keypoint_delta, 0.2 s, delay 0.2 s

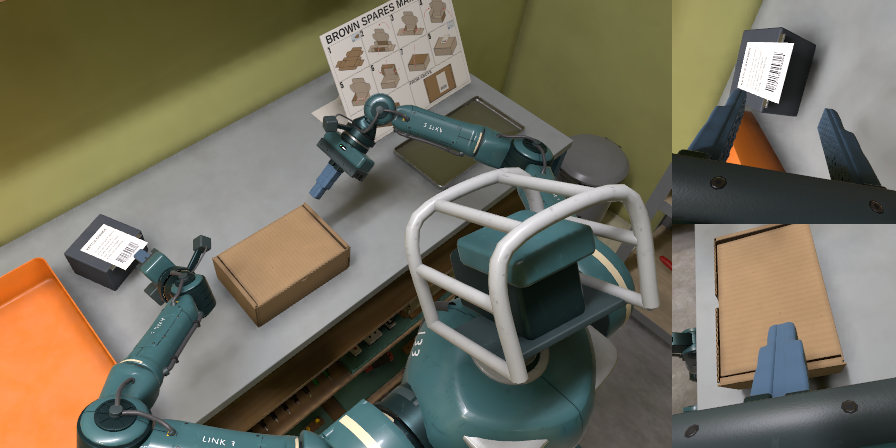R -32 963 841, -60 65 -47, -63 -1 78, 0. L -344 996 677, -55 53 65, 54 81 -21, 60. Base. Camera 1131, 0 79 62, 100 -1 0

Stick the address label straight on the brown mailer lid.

R500501500499499500500499500 L474506506490493501499488502
